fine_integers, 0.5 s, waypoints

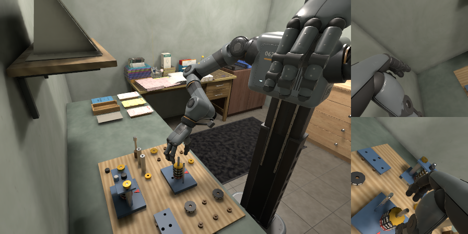R 495 -181 144, 1 1 -100, 100 -4 1, 58, tips 16 9 124, 27 84 125, 6 84 125, -13 40 66. L 580 180 586, -1 0 -100, -100 -1 1, 96, tips 17 13 122, 29 -106 123, 6 -107 125, -18 -107 121. Base. Camera 917 281 674, -57 -66 -48, -76 65 1
49539,-18075,14443,-22650,-21719,-220,5838,1635,890,12353,2693,8390,12465,560,8366,12491,-1308,3994,6650,57950,18025,58614,22259,-22110,-50,9600,1686,1262,12196,2906,-10596,12349,560,-10688,12459,-1799,-10703,12098,0,0,0

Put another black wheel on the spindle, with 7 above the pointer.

53432,-10217,11994,-26999,-15893,-297,5814,1651,943,12354,2695,8353,12464,560,8383,12492,-1321,3990,6656,57940,18062,58627,22261,-22114,-43,9600,1684,1262,12196,2906,-10596,12349,560,-10688,12460,-1799,-10704,12098,19,-2,-2
